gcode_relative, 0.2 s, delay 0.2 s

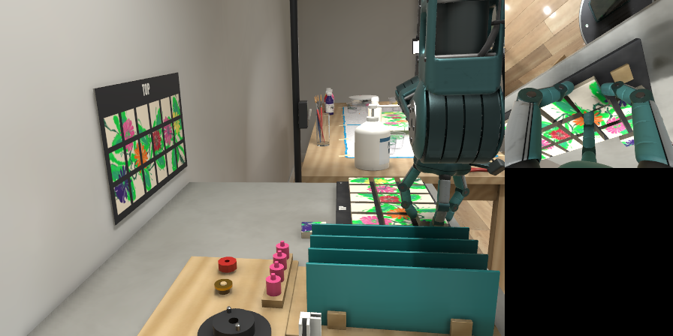R 34 -264 35, 9 -2 -100, 86 50 7, 50, tips 0 -35 152, 26 15 151, -30 17 152. Base. Camera 205 553 366, 20 -94 -27, -98 -19 -5

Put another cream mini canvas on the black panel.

G91 G1 X-0.3 Y-1.0 Z-1.1 A0.0 B0.0 C0.0 S35.1
M100 (middle) -1.0 0.0 0.0
